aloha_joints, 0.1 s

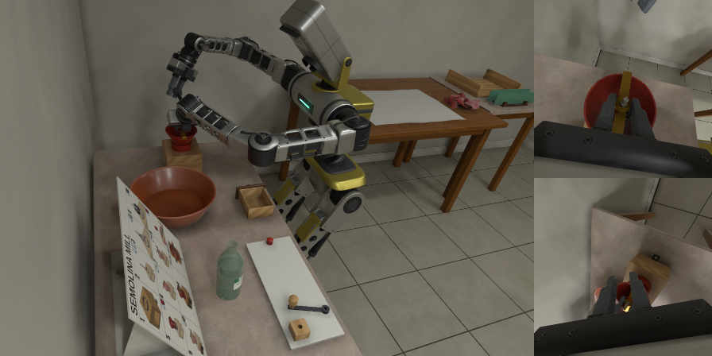R joints 102 71 -87 101 -84 72 -87, 507 -315 244, 46 25 -85, -75 -40 -52, 22. L joints 82 0 -77 61 -79 61 -37, 502 -181 174, -2 -70 -72, -100 3 0, 23. Torso joints 354. Base. Camera 751 1068 856, -37 -73 -57, -92 37 12
[1.430, -0.006, -1.337, 1.067, -1.371, 1.061, -0.652, 0.21, 1.784, 1.238, -1.521, 1.771, -1.474, 1.253, -1.513, 0.20, 0.354, 0.000, 0.000, 0.000]

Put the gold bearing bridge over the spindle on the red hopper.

[1.428, -0.006, -1.338, 1.066, -1.371, 1.060, -0.653, 0.37, 1.784, 1.237, -1.521, 1.770, -1.474, 1.253, -1.513, 0.20, 0.354, 0.000, 0.000, 0.000]
